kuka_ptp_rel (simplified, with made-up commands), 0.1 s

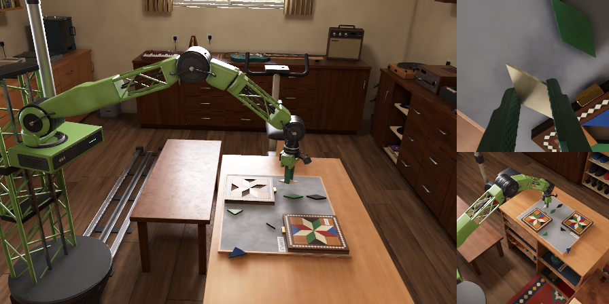R joints -13 66 61 0 53 25, 1077 232 44, 0 0 -100, -21 -98 0, 30. Torso joints 687. Base. Camera 1243 -1199 831, -27 87 -42, 95 30 2

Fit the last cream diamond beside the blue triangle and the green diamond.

PTP_REL {A1 0.23, A2 -1.62, A3 3.86, A4 0.01, A5 -2.26, A6 -3.73}
GRIP(24.4)
